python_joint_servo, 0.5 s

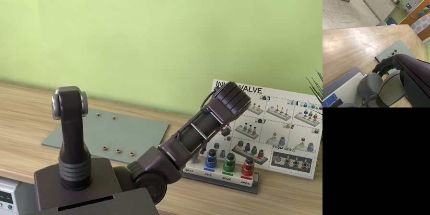R joints -19 125 -31 84 1 64 60, 353 -452 86, 0 0 -100, 36 93 0, 47, tips 13 9 104, 20 69 106, 5 69 105, -9 34 55, -18 33 50. Torso joints 661. Base. Camera -566 66 877, 79 -33 -51, -36 -93 5
arm.servo_j([-0.324, 2.174, -0.540, 1.473, 0.026, 1.114, 1.051])
arm.gripper.move(0.047)
arm.move_thumb(0.013, 0.009, 0.104)
arm.move_index(0.020, 0.069, 0.106)
arm.move_middle(0.005, 0.069, 0.105)
arm.move_ring(-0.009, 0.034, 0.055)
arm.move_little(-0.018, 0.033, 0.050)
torso.move(0.661)
base.move(0.000, 0.000, 0.000)

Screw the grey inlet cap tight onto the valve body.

arm.servo_j([-0.413, 2.154, -0.428, 1.390, -0.060, 1.250, 0.952])
arm.move_little(-0.017, 0.033, 0.050)
